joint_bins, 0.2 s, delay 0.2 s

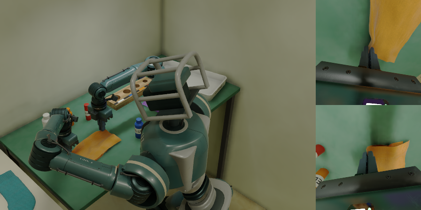R joints 103 36 -98 104 99 -87 -13, 444 -128 35, 1 0 -100, -99 17 -1, 2. L joints 115 22 -116 91 -67 75 -38, 478 81 34, 0 0 -100, -99 17 0, 3. Torso joints 246. Base. Camera -337 871 1073, 36 -72 -59, -90 -44 -1

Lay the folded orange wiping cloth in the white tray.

130 128 130 128 130 126 128 8 130 128 129 128 129 130 128 9 128 128 128 128
